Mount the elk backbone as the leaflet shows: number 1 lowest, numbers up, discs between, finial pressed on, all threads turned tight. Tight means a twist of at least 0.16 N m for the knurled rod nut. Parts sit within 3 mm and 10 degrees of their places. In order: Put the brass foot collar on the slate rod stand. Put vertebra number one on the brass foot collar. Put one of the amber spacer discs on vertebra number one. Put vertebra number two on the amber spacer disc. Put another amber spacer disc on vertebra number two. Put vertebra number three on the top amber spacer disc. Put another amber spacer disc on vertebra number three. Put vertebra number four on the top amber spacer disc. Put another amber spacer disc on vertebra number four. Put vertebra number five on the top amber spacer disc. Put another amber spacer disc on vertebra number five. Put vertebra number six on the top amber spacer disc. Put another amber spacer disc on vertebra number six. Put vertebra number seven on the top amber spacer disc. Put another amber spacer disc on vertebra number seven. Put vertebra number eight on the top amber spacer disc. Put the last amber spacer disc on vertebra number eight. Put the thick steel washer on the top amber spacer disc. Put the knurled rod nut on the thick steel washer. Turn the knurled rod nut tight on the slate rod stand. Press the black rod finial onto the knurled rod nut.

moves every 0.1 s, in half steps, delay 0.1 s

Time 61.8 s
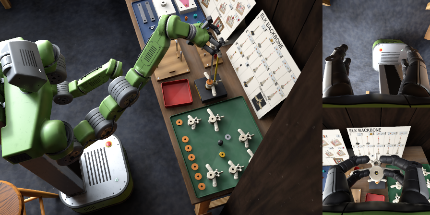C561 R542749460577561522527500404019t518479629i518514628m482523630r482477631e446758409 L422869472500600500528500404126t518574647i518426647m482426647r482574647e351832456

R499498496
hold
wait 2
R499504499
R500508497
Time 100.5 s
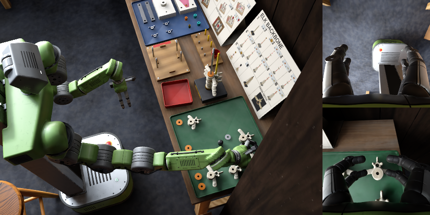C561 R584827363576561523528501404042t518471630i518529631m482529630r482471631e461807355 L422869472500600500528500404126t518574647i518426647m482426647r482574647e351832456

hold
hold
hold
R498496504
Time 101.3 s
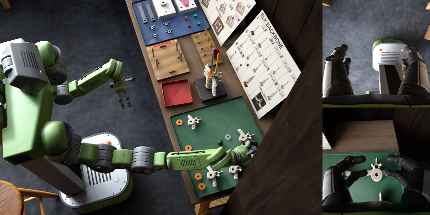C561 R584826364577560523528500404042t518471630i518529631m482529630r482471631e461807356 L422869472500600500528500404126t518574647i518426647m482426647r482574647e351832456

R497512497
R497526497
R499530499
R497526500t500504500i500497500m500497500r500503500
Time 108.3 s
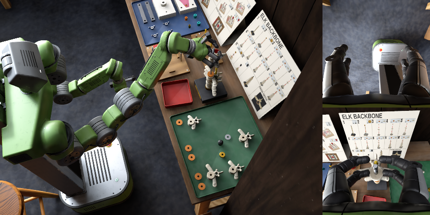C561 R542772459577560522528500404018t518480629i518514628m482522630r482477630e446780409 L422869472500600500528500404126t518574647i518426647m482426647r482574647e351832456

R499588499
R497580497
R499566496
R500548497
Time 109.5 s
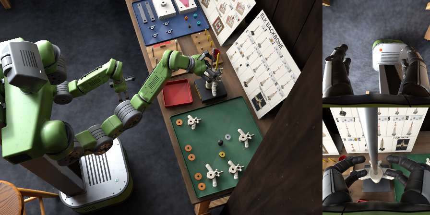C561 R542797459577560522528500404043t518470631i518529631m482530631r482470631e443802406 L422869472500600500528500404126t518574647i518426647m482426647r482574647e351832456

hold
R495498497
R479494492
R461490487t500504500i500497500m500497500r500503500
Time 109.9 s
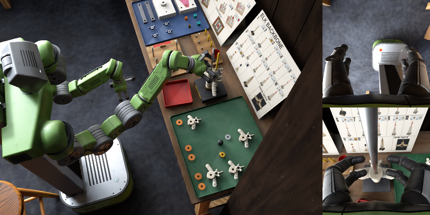C561 R541797459577561522528500404044t518470631i518530631m482530631r482470631e443802406 L422869472500600500528500404126t518574647i518426647m482426647r482574647e351832456

R446490476t500506500i500495500m500495500r500505500
R443496463r500505500
R454510439500496500500t500501499i500498499m500498499r500502499
R470526419500494500500t500502498i500495498m500495498r500505498e486558451 Le501498501
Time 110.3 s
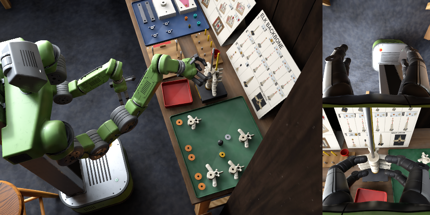C561 R530796453577560523529500404034t518475631i518525631m482526631r482474631e438808404 L422869472500600500528500404126t518574647i518426647m482426647r482574647e351832456

R481534407500492503500t500498500i500499500m500499500r500501500
R484536404500492503500t500499500i500497500m500497500r500503500
R483534403500492500500t500500501i500501501m500501501r500499501
R483536403499492501500
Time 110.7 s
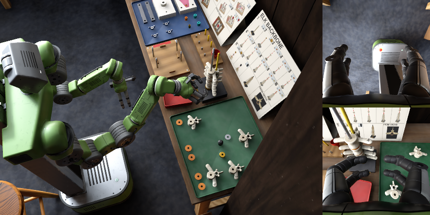C561 R525804431575560528535500406032t518474630i518523630m482523630r482476630e432824388 L422869472500600500528500404126t518574647i518426647m482426647r482574647e351832455

R484536404499492501500
R483536406499492501500
R483536406500492500500
R484536404501492501500
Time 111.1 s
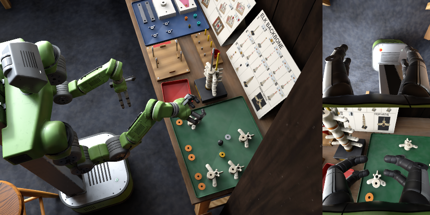C561 R521812411573560533541500409032t518476631i518524630m482524630r482475630e426832375 L422869472500600500528500404126t518574647i518426647m482426647r482574647e351832455

R484536404500492503500
R483536406499492501500
R484536407500492500500
R484536410500492500500
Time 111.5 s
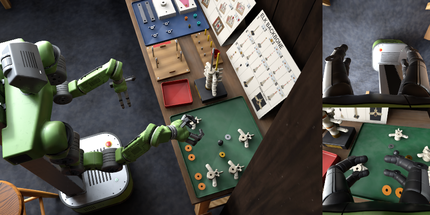C561 R518819392571560537546500411032t518476631i518524630m482524630r482475630e421836366 L422869472500600500528500404126t518574647i518426647m482426647r482574647e351832456

R484534413500492500500
R486530421499494501500
R488522441499496501500
R492514461500496500500
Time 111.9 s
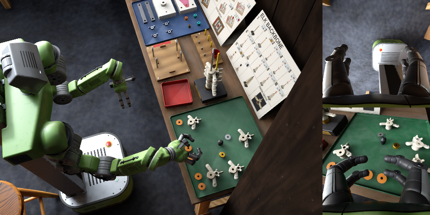C561 R515827373569560541551500414032t518476631i518524630m482524630r482475630e415840357 L422869472500600500528500404126t518574647i518426647m482426647r482574647e351832456

R495506483
R497502494
hold
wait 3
R497498503
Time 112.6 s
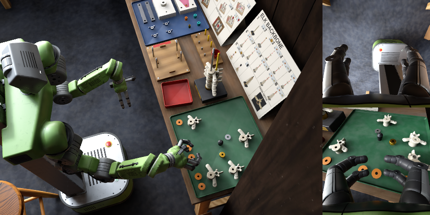C561 R514828371568560542552500415032t518476631i518524630m482524630r482475630e414840356 L422869472500600500528500404126t518574647i518426647m482426647r482574647e351832456

R498498504
hold
hold
hold
R499518499
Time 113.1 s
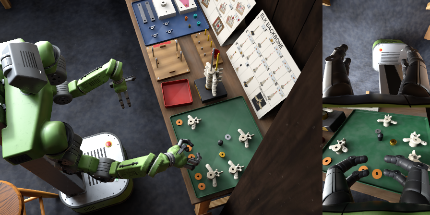C561 R514828371568560542552500415032t518476631i518524630m482524630r482475630e414840357 L422869472500600500528500404126t518574647i518426647m482426647r482574647e351832456

R500536500
R500540500
R500534500t500503500i500498500m500498500r500503500
R499520499t500505500i500495500m500495500r500505500
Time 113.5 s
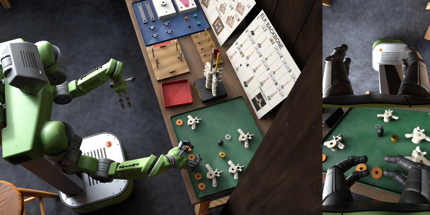C561 R515834371568560542552500415032t518476631i518524630m482524630r482475630e412843357 L422869472500600500528500404126t518574647i518426647m482426647r482574647e351832456

R497508500t500505500
Ri500495500m500495500r500505500
Rt500502500m500496500r500504500
Rt500502500m500501500r500499500
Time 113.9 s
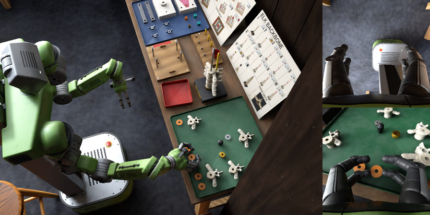C561 R515837371568560542552500415022t518481631i518519630m482520631r482480631e410844357 L422869472500600500528500404126t518574647i518426647m482426647r482574647e351832456

Rt500498500m500498499r500502499
Rt500500499i500496499m500495498r500505498
Rt500500498i500496498m500494497r500506497
hold
R497496500t500501499
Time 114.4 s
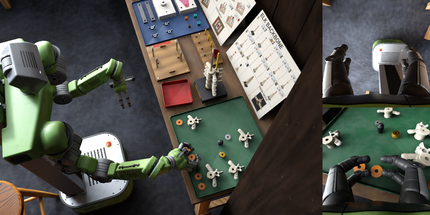C561 R515837371568560542552500415018t518481630i518515630m482520631r482480631e410844357 L422869472500600500528500404126t518574647i518426647m482426647r482574647e351832456

R497478500m500494498r500506498
R499458501
R502434509500502500500 Le503508500
R505416520
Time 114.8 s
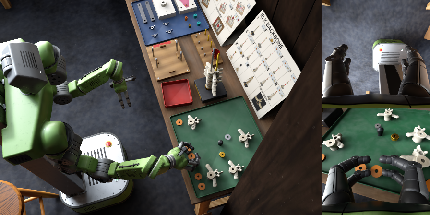C561 R515833371568560542552500415016t518482629i518514628m482520631r482480631e412843357 L422869472500600500528500404126t518574647i518426647m482426647r482574647e351832456

R508410539500504500500
R515412556500508500500
R518412565500508500500
R516412566500508500500
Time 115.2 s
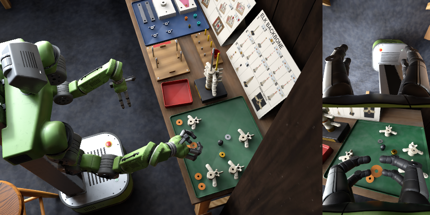C561 R517815379569560539549500413016t518482629i518514628m482520631r482480631e421833359 L422869472500600500528500404126t518574647i518426647m482426647r482574647e352833456

R516414566500508500500
R516414566499508499500
R515414565500508497500
R516414566501508499500
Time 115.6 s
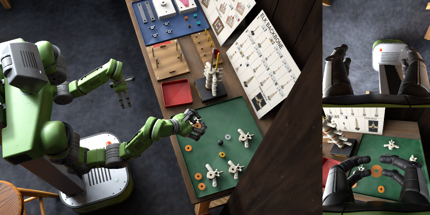C561 R522794396572561534543500410016t518482629i518514628m482520631r482480631e433816369 L422869472500600500528500404126t518574647i518426647m482426647r482574647e351833456

R516414566501508499500
R516416566500508497500
R516416566500508497500
R516414563500510497500e548436559 Le500498500
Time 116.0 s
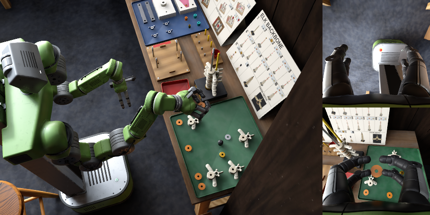C561 R526778408573561530538500407016t518482629i518514628m482520631r482480631e438803377 L422869472500600500528500404126t518574647i518426647m482426647r482574647e351833456

R516414563501508499500e545434562
R518416568501508499500
R517420570500508497500
R519428575500508497500
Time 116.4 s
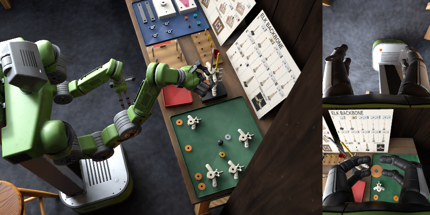C561 R530759423575561526532501405016t518482629i518514628m482520631r482480631e446786390 L422869472500600500528500404126t518574647i518426647m482426647r482574647e351832456

R522444585500506497500
R527464594
R529484598
R526498595
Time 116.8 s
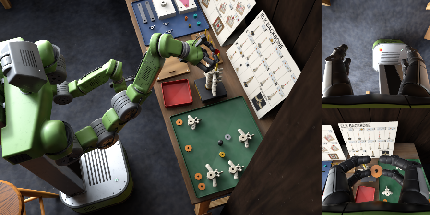C561 R535747441576561522527500404016t518482629i518514628m482520631r482480631e447768401 L422869472500600500528500404126t518574647i518426647m482426647r482574647e351832456

R520510576
R514518552
R509526525
R504530507
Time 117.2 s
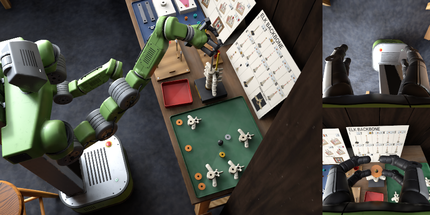C561 R540749459576561522527500404016t518482629i518514628m482520631r482480631e446762409 L422869472500600500528500404126t518574647i518426647m482426647r482574647e351832456

R501520499
hold
hold
hold
